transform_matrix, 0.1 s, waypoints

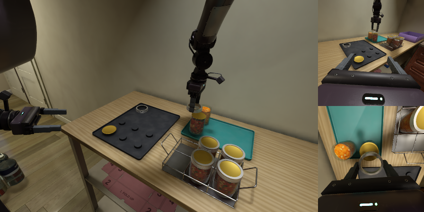R 278 -610 145, 0 1 -100, -75 66 0, 70. L 248 -63 155, 12 -98 -18, -99 -12 0, 100. Base. Camera -285 -307 476, 85 -20 -48, -22 -98 3
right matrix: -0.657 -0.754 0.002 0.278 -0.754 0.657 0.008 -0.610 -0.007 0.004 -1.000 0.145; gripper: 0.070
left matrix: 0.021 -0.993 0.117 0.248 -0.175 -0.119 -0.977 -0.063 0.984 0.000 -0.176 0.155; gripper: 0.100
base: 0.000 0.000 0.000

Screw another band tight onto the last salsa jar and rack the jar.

right matrix: -0.566 -0.824 -0.002 0.265 -0.824 0.566 0.003 -0.631 -0.001 0.003 -1.000 0.137; gripper: 0.064
left matrix: 0.019 -0.993 0.113 0.248 -0.175 -0.115 -0.978 -0.062 0.984 -0.002 -0.176 0.155
